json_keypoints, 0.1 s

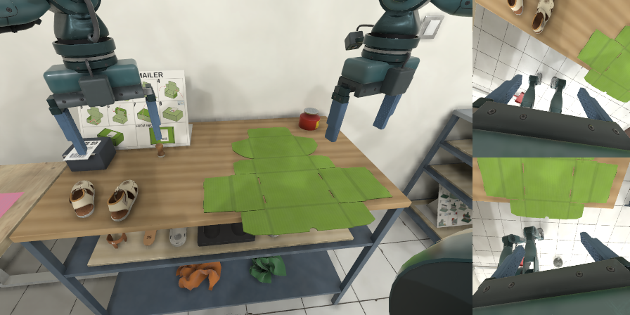R 354 -378 303, 0 0 -100, 0 -100 0, 110. L 479 30 302, 0 0 -100, 0 -100 0, 110. Base. Head -22 37. Camera 109 -33 498, 74 -30 -59, -38 -93 0
{"right": {"points": [354.1, -377.9, 422.8, 354.0, -312.9, 302.8, 354.1, -442.9, 302.8]}, "left": {"points": [478.8, 30.4, 422.5, 479.2, -34.6, 302.5, 479.0, 95.4, 302.5]}, "base": [0.0, 0.0, 0.000], "head": [-0.388, 0.638]}

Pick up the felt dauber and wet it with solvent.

{"right": {"points": [354.9, -377.7, 422.7, 354.8, -312.7, 302.7, 354.9, -442.7, 302.7]}, "left": {"points": [479.9, 30.5, 422.1, 480.0, -34.5, 302.1, 479.8, 95.5, 302.1]}, "base": [22.7, -28.7, 0.120]}
